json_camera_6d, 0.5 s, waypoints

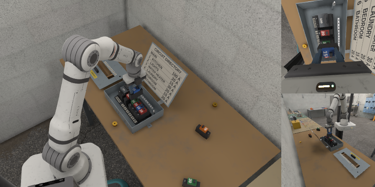R -28 -25 1279, 3 62 79, 84 -44 32, 39. Base. Camera 2019, -2 -61 -79
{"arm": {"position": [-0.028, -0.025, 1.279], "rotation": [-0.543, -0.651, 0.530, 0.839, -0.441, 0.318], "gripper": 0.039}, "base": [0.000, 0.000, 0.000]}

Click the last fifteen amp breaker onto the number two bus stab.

{"arm": {"position": [-0.049, -0.021, 1.309], "rotation": [-0.557, -0.645, 0.523, 0.830, -0.452, 0.326], "gripper": 0.028}, "base": [0.000, 0.000, 0.000]}
